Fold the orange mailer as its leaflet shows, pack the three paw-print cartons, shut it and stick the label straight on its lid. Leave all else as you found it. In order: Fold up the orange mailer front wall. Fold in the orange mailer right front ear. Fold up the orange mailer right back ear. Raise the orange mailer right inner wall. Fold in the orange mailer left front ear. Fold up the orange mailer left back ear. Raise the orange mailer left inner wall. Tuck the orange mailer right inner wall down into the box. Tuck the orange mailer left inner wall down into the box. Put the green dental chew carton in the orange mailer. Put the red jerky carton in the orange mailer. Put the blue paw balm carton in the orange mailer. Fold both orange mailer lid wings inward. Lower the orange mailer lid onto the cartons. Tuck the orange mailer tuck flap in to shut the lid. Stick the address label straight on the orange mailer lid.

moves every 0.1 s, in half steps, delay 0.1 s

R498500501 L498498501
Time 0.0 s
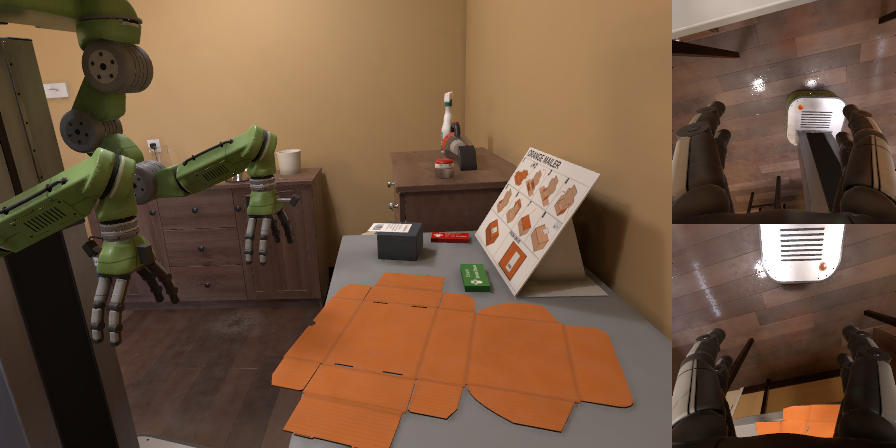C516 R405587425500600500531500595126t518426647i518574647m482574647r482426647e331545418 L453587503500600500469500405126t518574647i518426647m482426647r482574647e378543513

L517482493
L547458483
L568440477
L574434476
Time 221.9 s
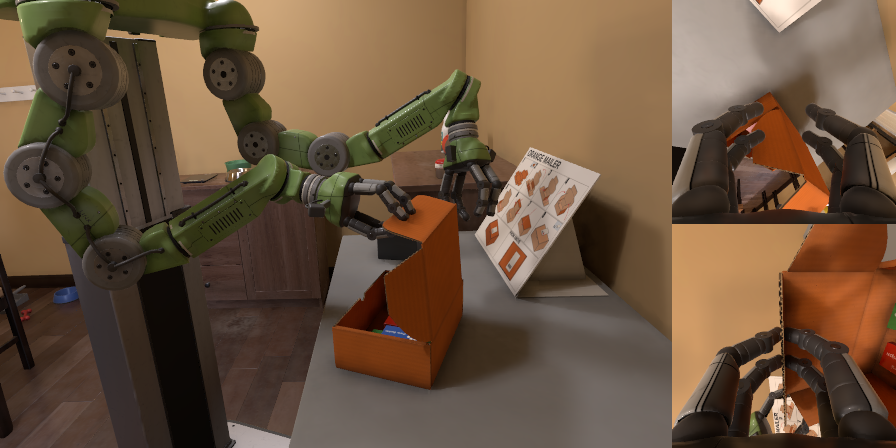C516 R524550424588520458482598509000t519494645i518505645m482505646r482494646e399561428 L564561465501593462555468423046t519531647i518469647m482469647r482531647e494533506

R503542497494500487500
R501528498t500529480i500458466m500456463r500541467
R501520498500500500500
R501516498
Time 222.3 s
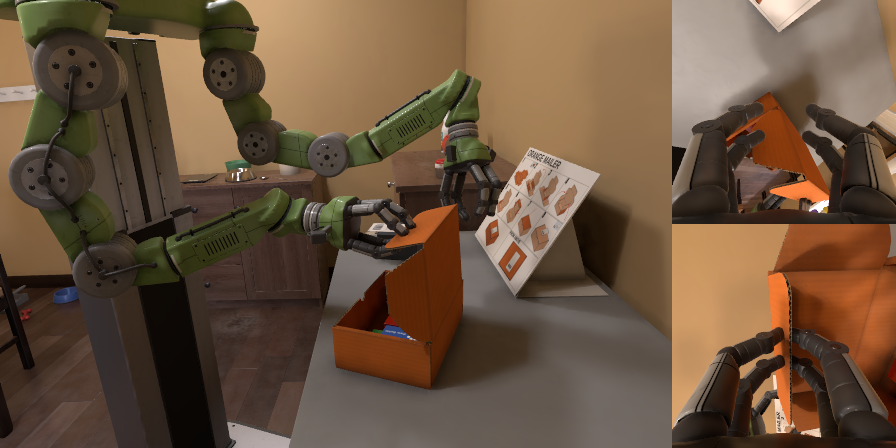C516 R525556423590507457494600504000t519495645i518507646m482507647r482494645e395563427 L564561465501593462555468423046t519531647i518469647m482469647r482531647e494533506

hold
hold
Rt500516491i500475485m500474484r500524486
Rt500499500i500499500m500499500r500501500
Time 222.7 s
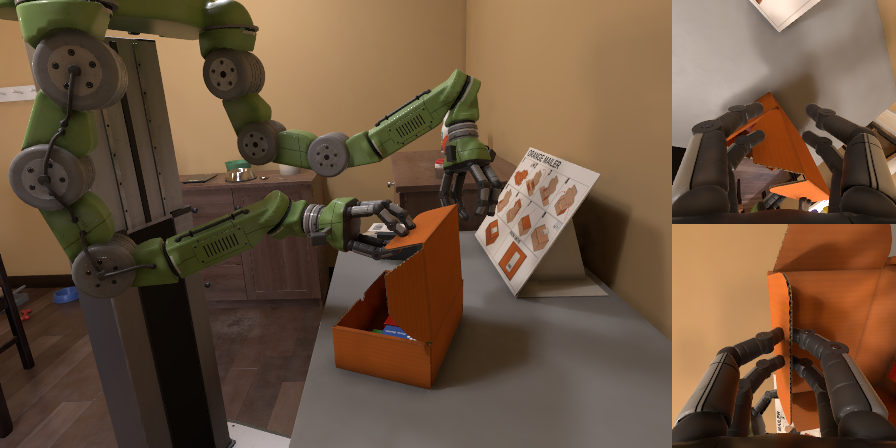C516 R525556423590506458495600503000t519495645i518507646m482507647r482494645e395563427 L564561465501593462555468423046t519531647i518469647m482469647r482531647e494533506

R501512498501502504500i500501500m500501500r500499500
Rt500499500i500501500m500501500r500499500
R501504498t500499499i500501499m500501499r500499499
R501502498501502504500t500499499i500502499m500502499r500499499
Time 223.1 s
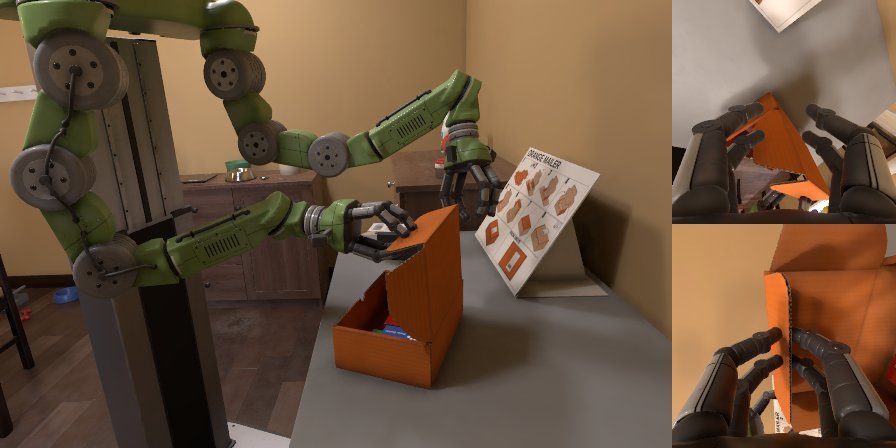C516 R525557423590507457494600504002t519490645i518509647m482509647r482490646e395563427 L564562465501593462555468423046t519531647i518469647m482469647r482531647e494533507

R501500498t500492500i500510500m500510499r500492500
R499496498501502504500t500488501i500511500m500511500r500489500
R494480500505502511500t500487501r500489500
R490464503510502520500t500491501r500493500
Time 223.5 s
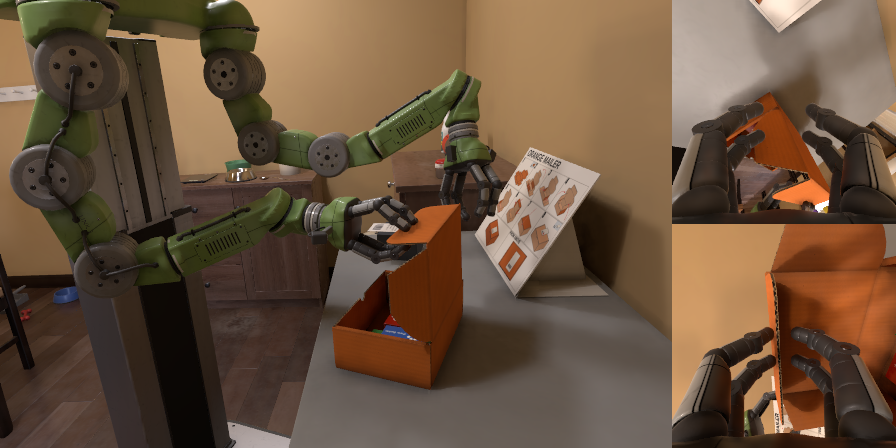C516 R525556423590510457491600505022t519480646i518517646m482517647r482480646e396563427 L564562465501593462555468423046t519531647i518469647m482469647r482531647e494533507

R492454502515502531500r500496500
R496454501518500535500t500501500i500499500m500498499
R499468502513498524500t500510497i500486495m500486495r500514496
R498486501t500521492i500472487m500472486r500530488
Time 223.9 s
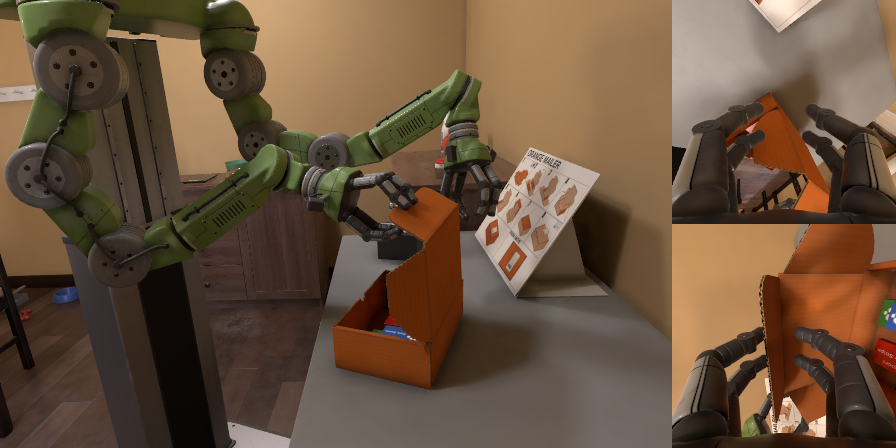C516 R524548424585533459471594515024t519477646i518516646m482516646r482477646e403559429 L564562465501593462555468423046t519531647i518469647m482469647r482531647e494533507

Rt500529487i500462477m500462477r500540479
Rt500516493i500479488m500478488r500525488
Rt500489506i500521508m500520508r500489506
Rt500487507i500525509m500525509r500486507
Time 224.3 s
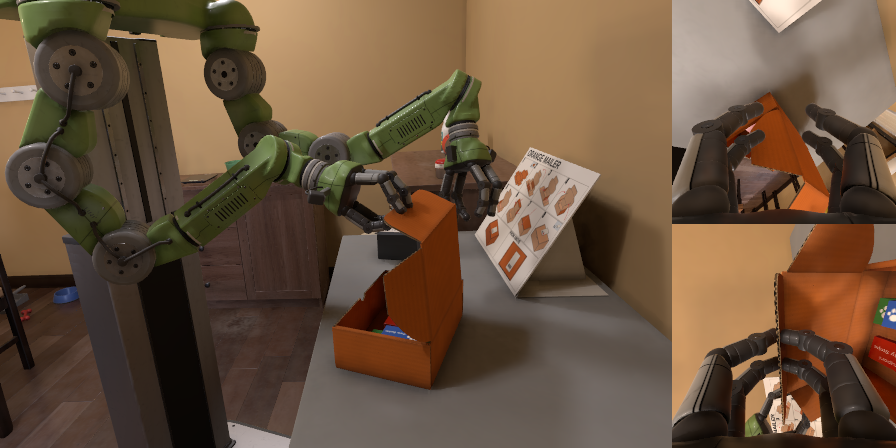C516 R524547424585534459470594515000t519489642i518503640m482503640r482489642e403559430 L564562465501593462555468423046t519531647i518469647m482469647r482531647e494533507

R498502499t499487506i500527508m500527508r500485506
Rt500497501i500508502m500509502
Rt500502499i500497499m500497499r500501499
R498500501t500503498r500504498
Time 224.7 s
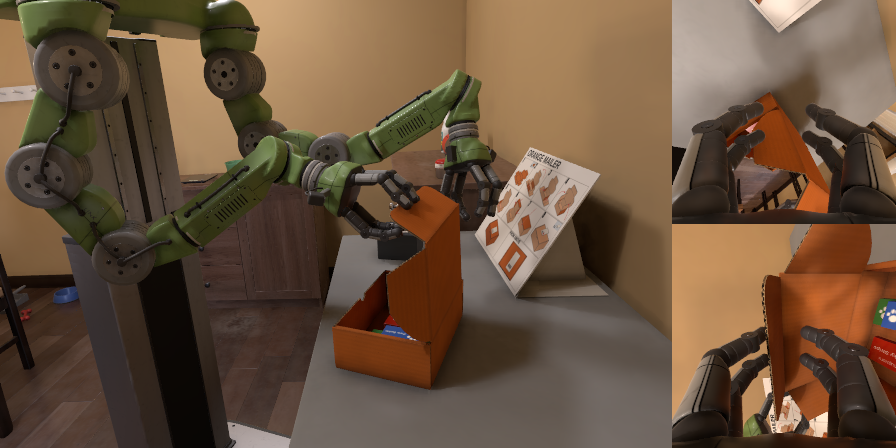C516 R524548424585534459470594515033t518477648i518526648m482526648r482475649e403559430 L564562465501593462555468423046t519531647i518469647m482469647r482531647e494533507

Rt500503498
Ri500498499m500498499
Rt500502499
Rr500501500
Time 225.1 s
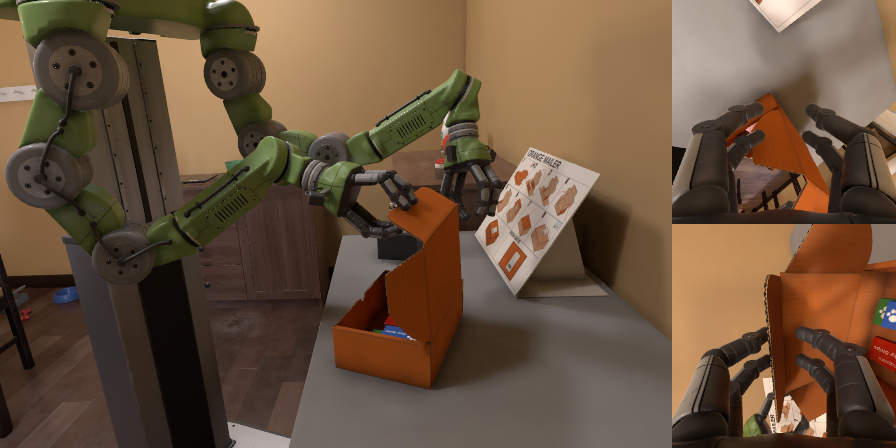C516 R524548424585534459470594515025t518479646i518521647m482521647r482479647e403559430 L564562465501593462555468423046t519531647i518469647m482469647r482531647e494533507

Rt500502500
hold
hold
hold
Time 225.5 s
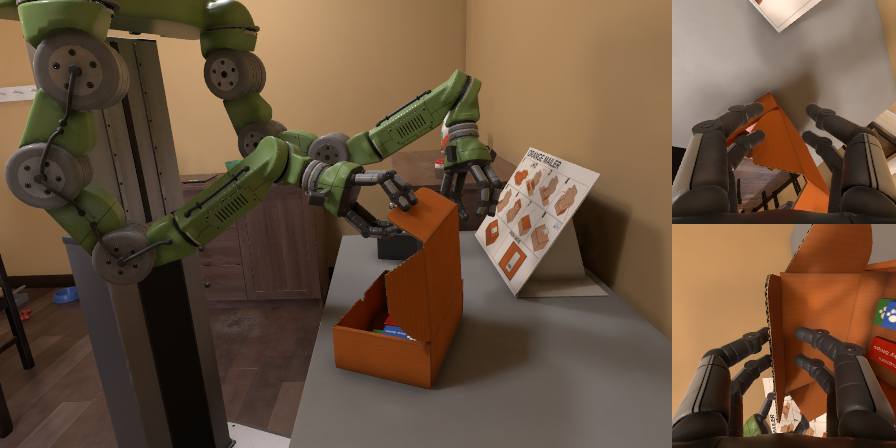C516 R524548424585534459470594515024t518480647i518520646m482520647r482480647e403559430 L564562465501593462555468423046t519531647i518469647m482469647r482531647e494533507

R478488510502504508500t500496500i500505500m500505500r500496500
R460476521506506515500t500489500i500510500m500510500r500490500
R458466522509502518500t500488500i500510500m500510500r500490500
R467464509509496518500t500493500
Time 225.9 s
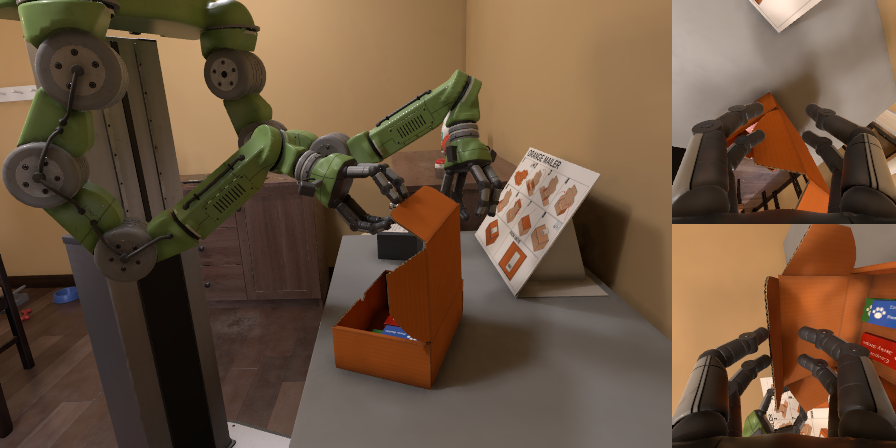C516 R519545426581540458464591518037t518473647i518526646m482526647r482474647e404558430 L565562465501593462555468423046t519531647i518469647m482469647r482531647e494533507

R469460477512488520500
R467456447514482521500
R467460430516476523500
R474470426516472523500 L498498499501502498500
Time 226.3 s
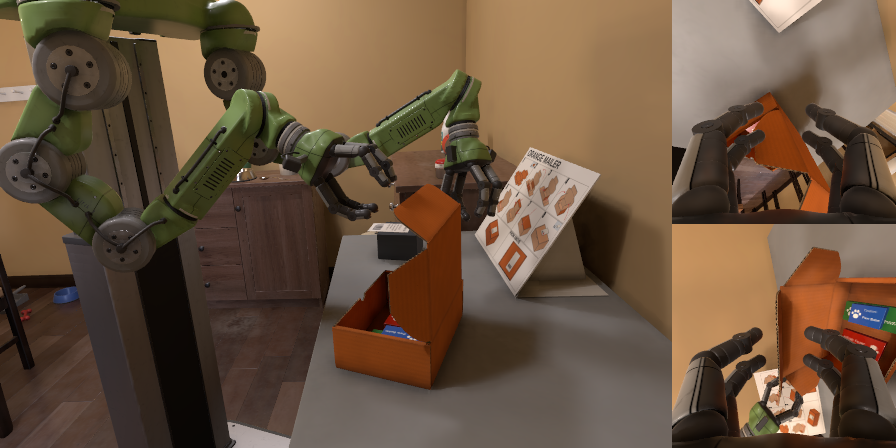C516 R512537421578555470449583522046t518469647i518531646m482531647r482469647e405553430 L564562465501593462555468423046t519531647i518469647m482469647r482531647e494533507

R508482430514472523500
R539490429513474524500
R527494422511474524500 L498500501500502500500
R494496415511476524500
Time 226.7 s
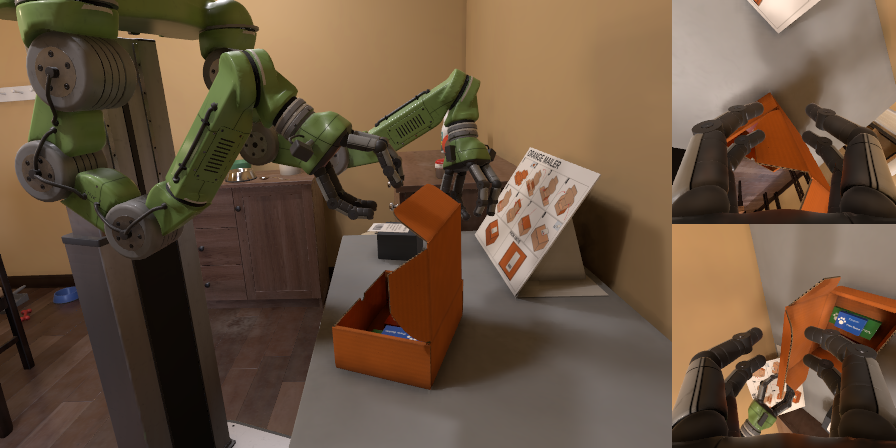C516 R515535404569572494430569517046t518469647i518531646m482531647r482469647e419544424 L565562465502593463554468422046t519531647i518469647m482469647r482531647e494533506

R472496410509476525500 L496498499500502500500
R470498411507474525500 L494496500499502498500
R487510421505472528500 L494498500499504498500
R510528431506472529500
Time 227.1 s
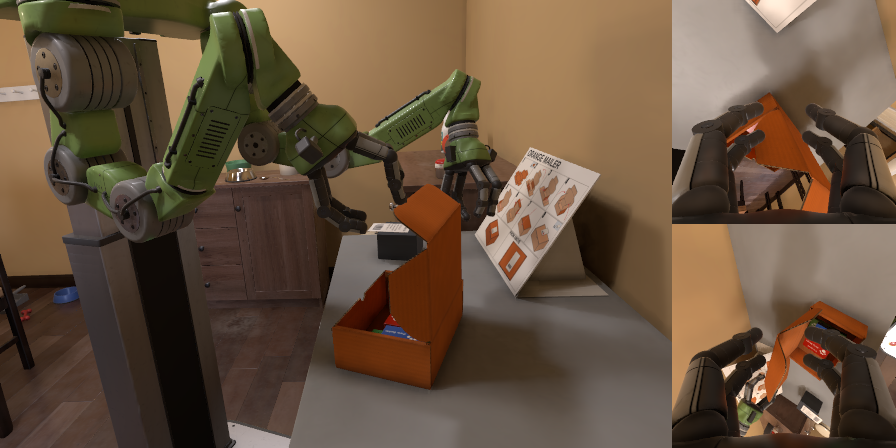C516 R511535388557582509418556508046t518469647i518531646m482531647r482469647e425536416 L564561465502593462552467421046t519531647i518469647m482469647r482531647e494533506

R531552438504470532500 L500502500500502500500
R539572446502472531500 L500500500499504498500
R534578464499480521500 L498500499
R524576487499490511500 L496498499499504498500
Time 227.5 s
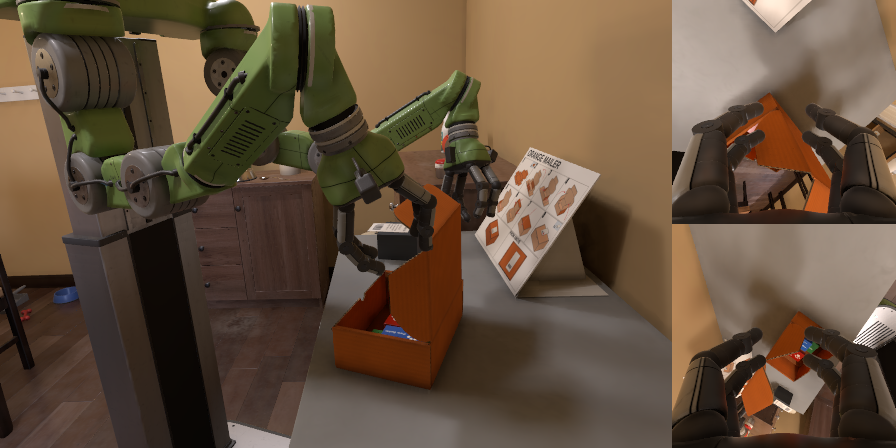C516 R518549375533592523407536490046t518469647i518531646m482531647r482469647e439523402 L564562464502593462550466420046t519531647i518469647m482469647r482531647e494534506

R523574523
R525566547496500501500 L494496502499504498500
R517542541
R507516519
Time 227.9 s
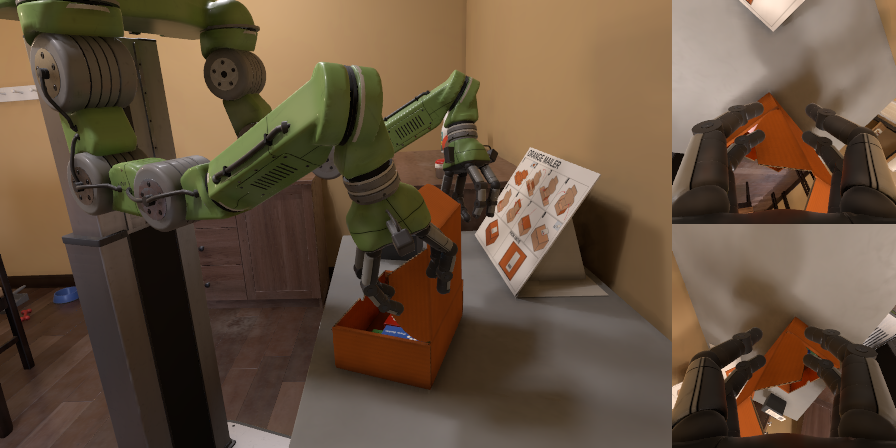C516 R522562381530593522406534488046t518469647i518531646m482531647r482469647e441530405 L564562464502592462547466419046t519531647i518469647m482469647r482531647e494534506

hold
hold
hold
hold
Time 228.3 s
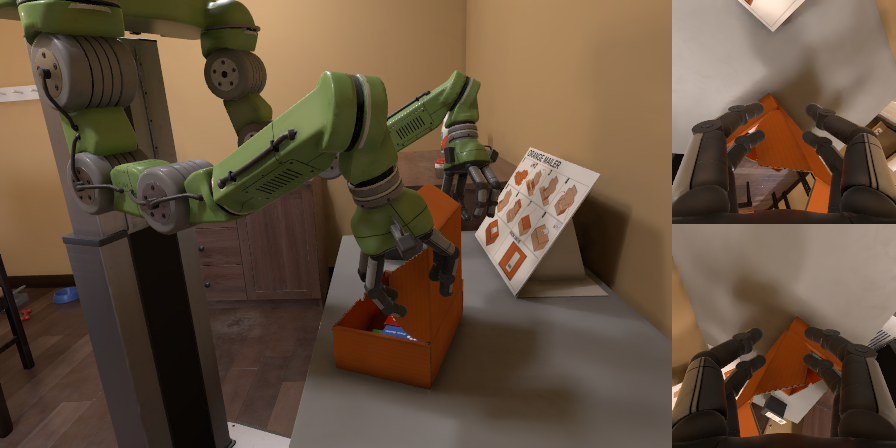C516 R522562381531593522407534489046t518469647i518531646m482531647r482469647e441530405 L564562464502592462548466419046t519531647i518469647m482469647r482531647e494534506

hold
hold
hold
hold
hold
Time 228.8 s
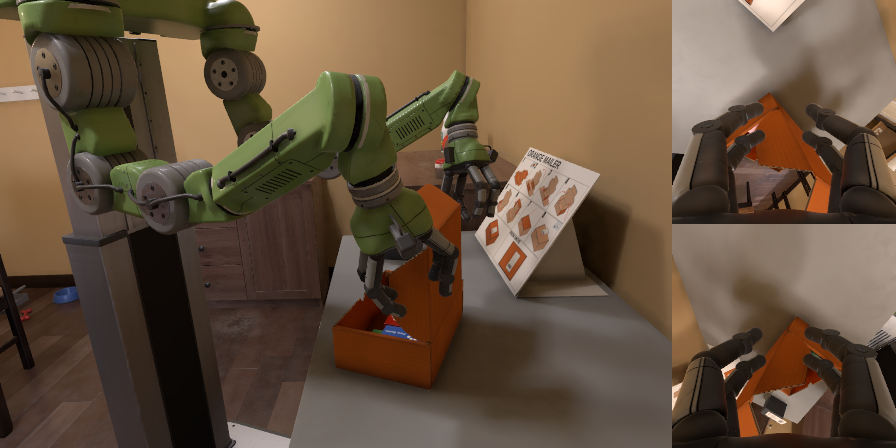C516 R522562381531593522407534489046t518469647i518531646m482531647r482469647e441530406 L564562464502592462548466419046t519531647i518469647m482469647r482531647e494534506

R499498502
hold
hold
hold
R510500514502504499500 L493500483499496502500
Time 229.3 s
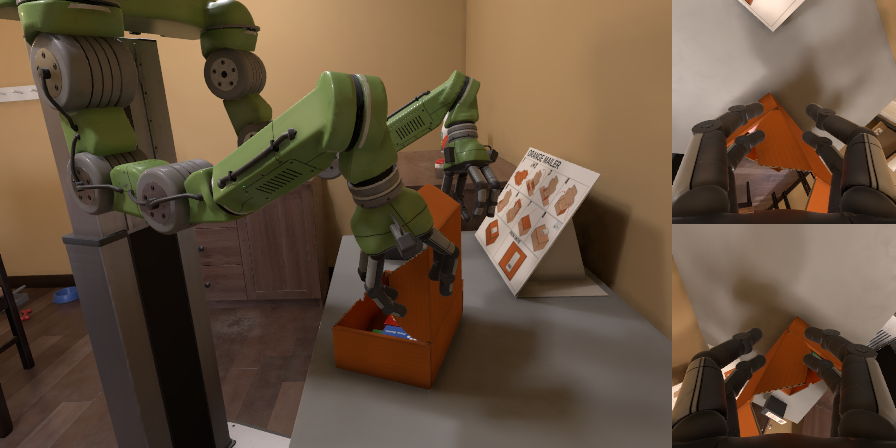C516 R523562382531593522407534489046t518469647i518531646m482531647r482469647e441530406 L564562464502592462548466419046t519531647i518469647m482469647r482531647e494534506

R522500527504508501500 L489500468499492504500
R521500534502508501500 L486500462501492504500
R512500536 L481500468
R500498539500502500500 L470500475500498500500
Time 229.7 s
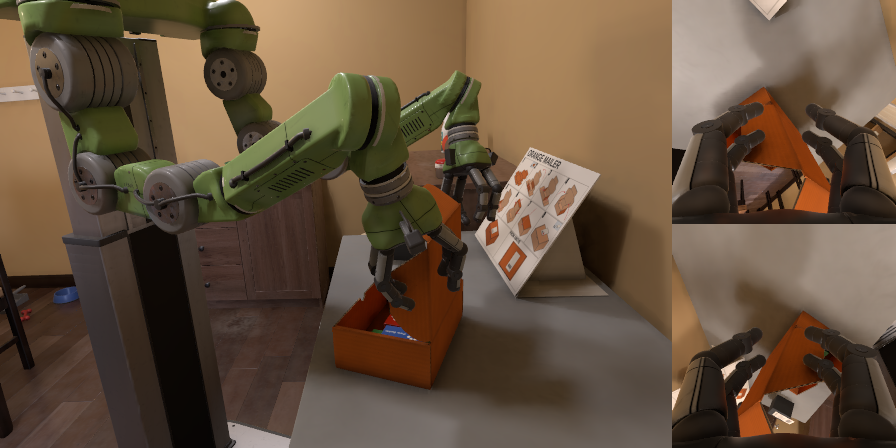C516 R526563387531593522406533493046t518469647i518531646m482531647r482469647e443531407 L562562458501593462552467421046t519531647i518469647m482469647r482531647e493534504

R492498541 L462498481
R495500543 L463498477
R501502541 L466500474498502499500
R491508536497492495500m500499500 L465508485498508492500
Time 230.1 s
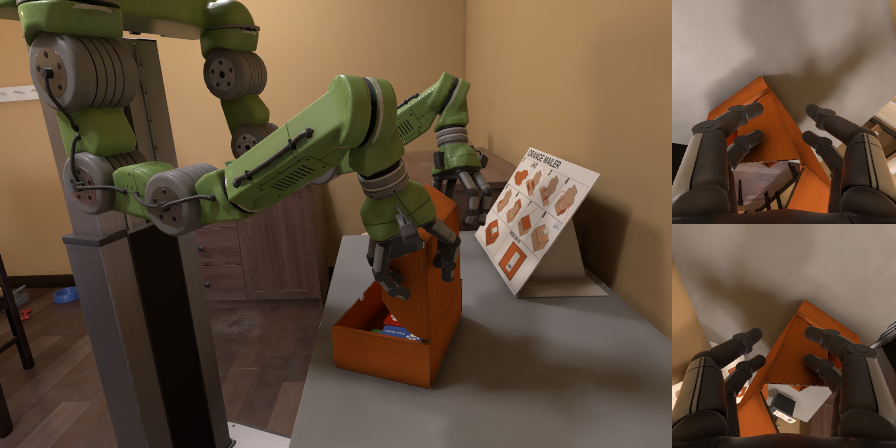C516 R526563395531593522406533494046t518469647i518531646m482532647r482469647e441533411 L555562453502593462552467421046t519531647i518469647m482468647r482531647e489536502

R471518533491484490500 L457518501496516486500
R460524529488480487500m500498500 L454524512496518485500m500502500
R458528528488482487500 L452528515498518484500
R464532526488482487500 L457534516497518482500
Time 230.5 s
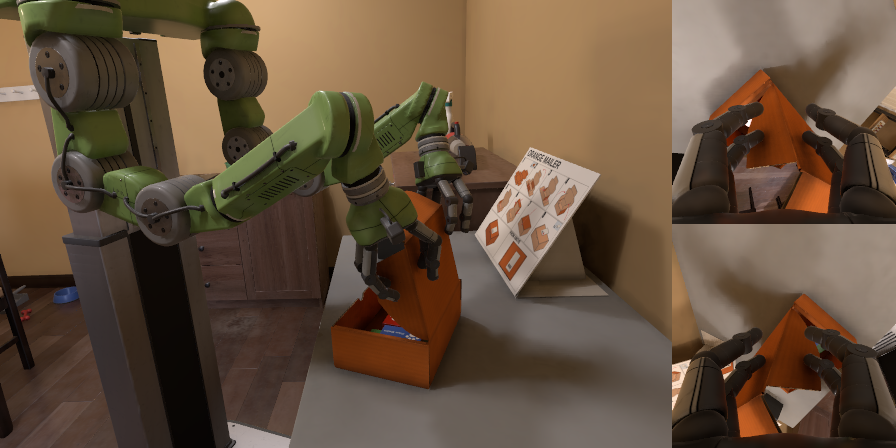C516 R520567402536591519411540479046t518469647i518531646m482532647r482468647e431540417 L546567454508591460538460417046t519531647i518469647m482469646r482531647e478545505

R465538524489484489500m500498500 L462536512497518482500
R462534521492490492500 L461534517
R457528518r500502500 L460528521499502496500m500502500
R457528516 L461526525
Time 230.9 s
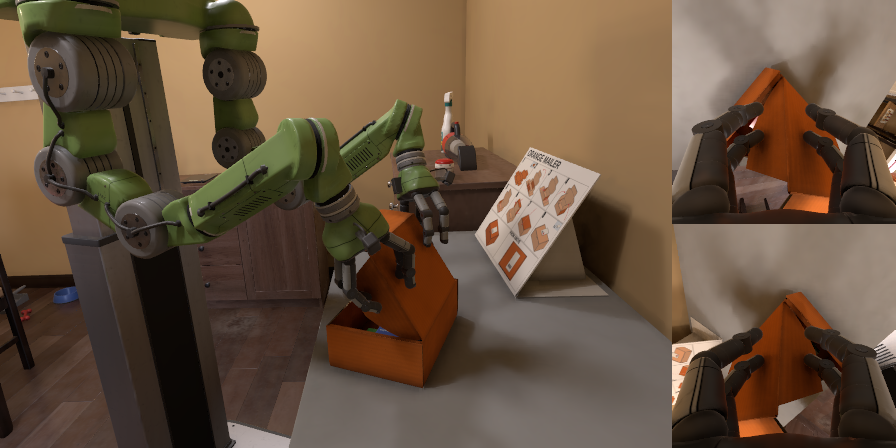C516 R513573406541590516415544470046t518469647i518531646m482532647r482467647e420545422 L538574457512590458528456415046t519531647i518469647m482468647r482532647e467552510

R458530511 L466530526r500498500
R462536506m500497500r500504499e479506508 L472536526e471530516
R468542503 L478542525m500503500
R471546501m500499500 L483546521m500501500r500497499
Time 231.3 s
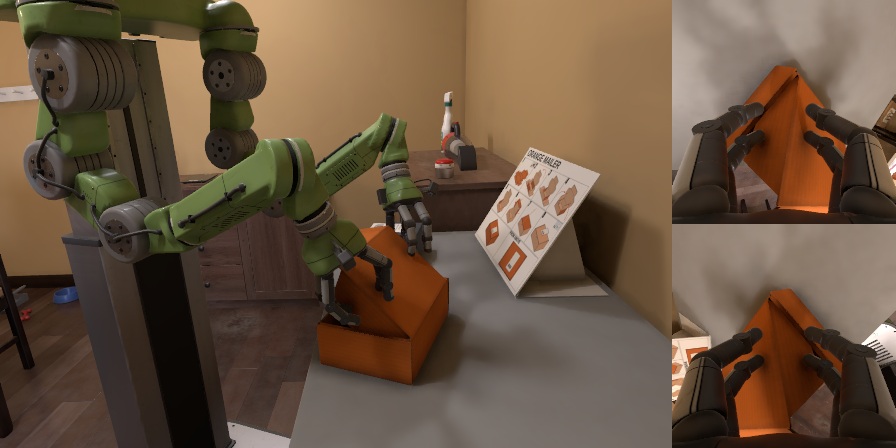C516 R506580407540590517415543470046t518469647i518531646m482530647r482467647e414547425 L533580462512590457528455415046t519531647i518469647m482469647r482533647e461556513

R476544502m500501500r500505499 L486542516m500499500r500496499
R486530502500500500500 L490528511
Rr500506500 Lr500495499
Rm500503501 Lm500496501
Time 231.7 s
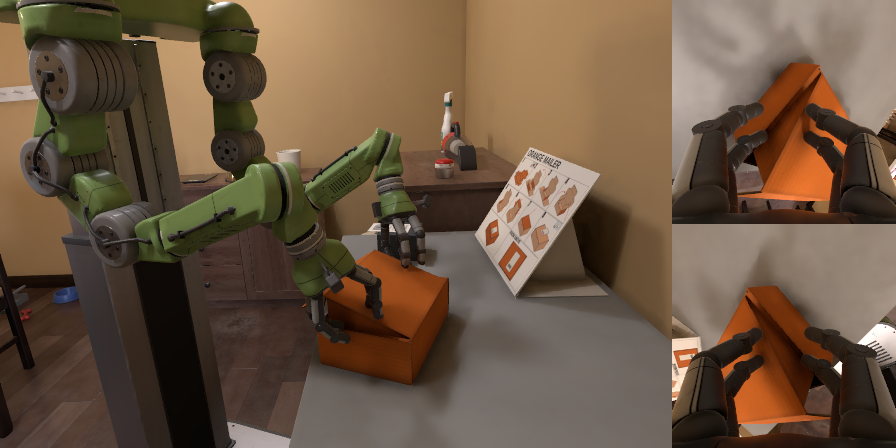C516 R502586408541590517415544471046t518469647i518531646m482528646r482467646e408550427 L531586465512589457528455415046t519531647i518469647m482473646r482533647e458564514

R498504501m500505501r500507500 Lm500495501
Lm500494502r500495500
Rm500506501r500507499 Lm500493502
Lm500492502
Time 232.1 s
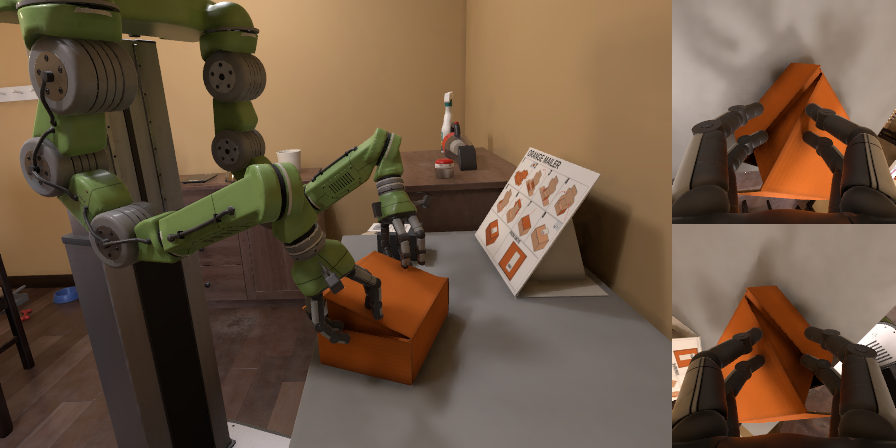C516 R502586408541590517415544471046t518469647i518531646m482528646r482468647e408550427 L531586465512590457528456415046t519531647i518469647m482473646r482531647e458564514

Rm500507502
Rm500508502 L498504501m500491502
Rm500509502 Lm500490502
Rr500506498
R496500499m500510502 L497500503m500489502r500497500
R487476499 L492476510m500488502e504498499
R482450495m500510502 L492448517m500488502r500498500e514494498
R495436483m500501500r500501500 L506430513m500499500r500501500
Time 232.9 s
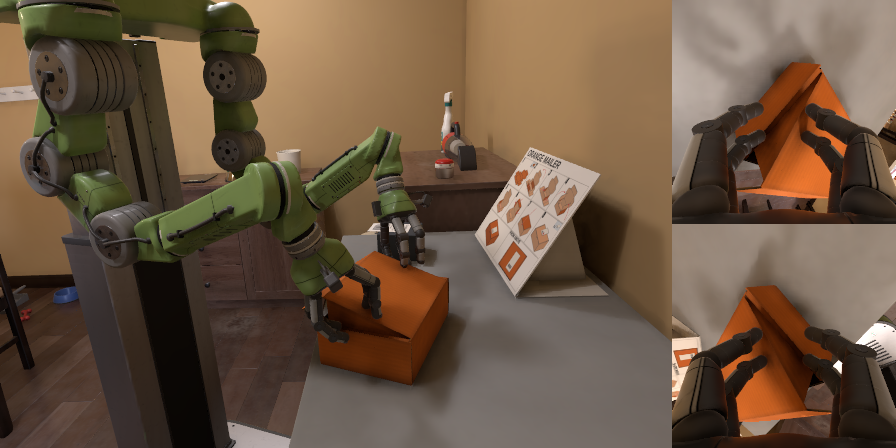C516 R501585408540590517415544471046t518469647i518531646m482534647r482472645e408550427 L530585465512590458528456415046t519531647i518469647m482466647r482529647e458564514

R514442469m500495499r500499501 L525434508m500506499r500503500
R531450461r500496501 L547446498m500507499
R537452461m500496499r500496501 L566460491
R524448475 L574478482
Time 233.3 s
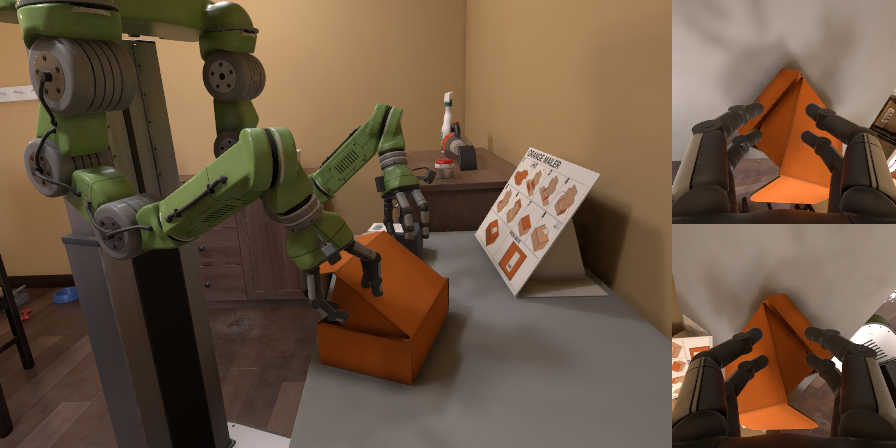C516 R504572401541590517415544471046t518469647i518531646m482533647r482471646e417544422 L536571467512590457528456415046t519531647i518469647m482467647r482530647e470558511

R508440492500502500500 L572490476
R497436503500508500500 L558498468502496499500
R494432510498516501500 L542504456504488501500
R495442518499526502500 L525514437509476504500
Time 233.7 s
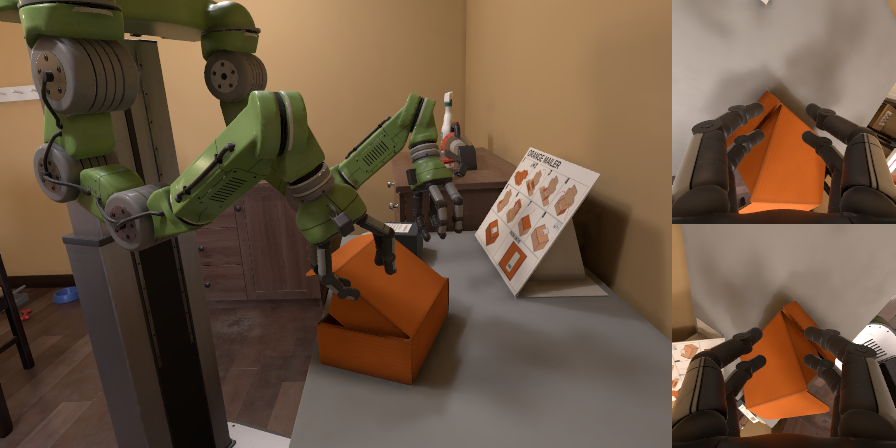C516 R507559399541590515414544474046t518469647i518531646m482532647r482470646e420539421 L551570461511590459530457415046t519531647i518469647m482468647r482531647e482553506

R494458524499534504500 L510522421514468507500
R495478536499536504500 L499528411517462508500
R495492549499534504500 L490530409515460510500
R492498562499532504500 L479528415513462509500
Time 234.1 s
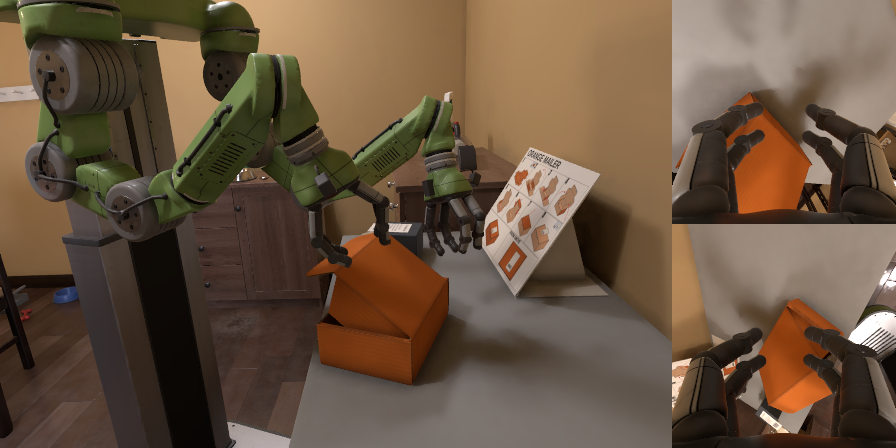C516 R506552405541591504409541495046t518469647i518531646m482532647r482469646e419538424 L553575445514595471552469420046t519531647i518469647m482468647r482531647e484549495

R490498569499532502500 L472526420511466510500
R490498569499532502500 L471528425511468510500
R490500565501532504500 L477530430509468512500
R494498562501532504500 L501534434508468512500
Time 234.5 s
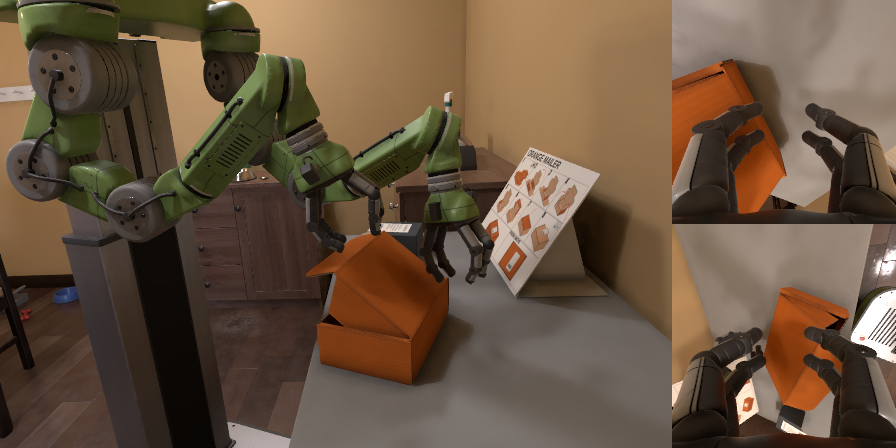C516 R504552418539592493410539516046t518469647i518531646m482532647r482469646e417539428 L549581429511598483572480433046t519531647i518469647m482468647r482531647e485544484

R495494559501532504500 L522540444508468512500
R495486559501530504500 L516548469506468513500
R494480553501528504500e521482517 L498552492506470513500
R493484537501518504500e518488512 L490536503502480508500
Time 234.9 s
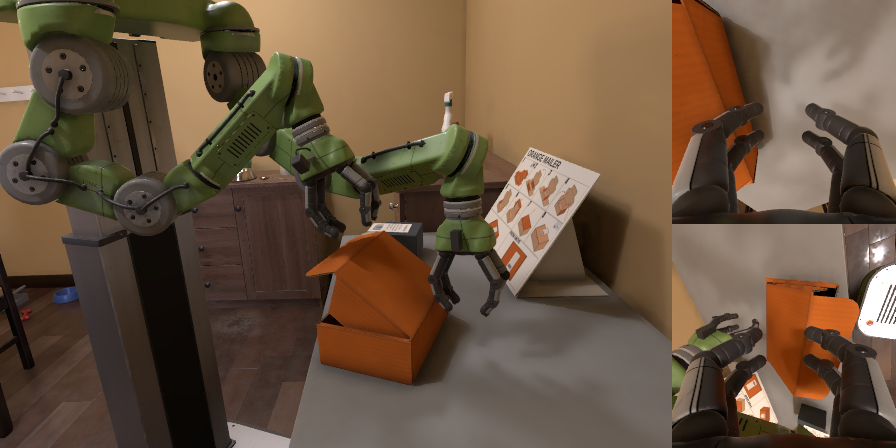C516 R503550430534593485415537537046t518469647i518531646m482532647r482469646e419536432 L551591419503600491587492451046t519531647i518469647m482468647r482531647e491535476

Re510496506
R497498503
hold
hold
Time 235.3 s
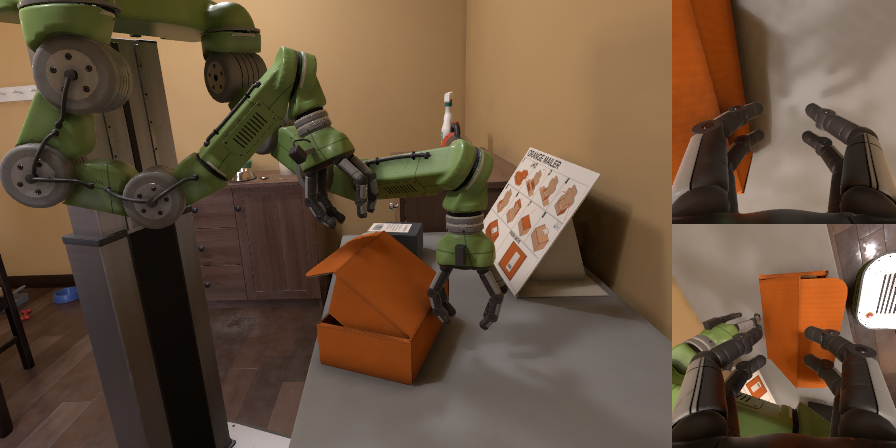C516 R502549433532593484416536541046t518469647i518531646m482532647r482469646e421535432 L550594419502600491590495456046t519531647i518469647m482468647r482531647e491536476

hold
hold
hold
hold
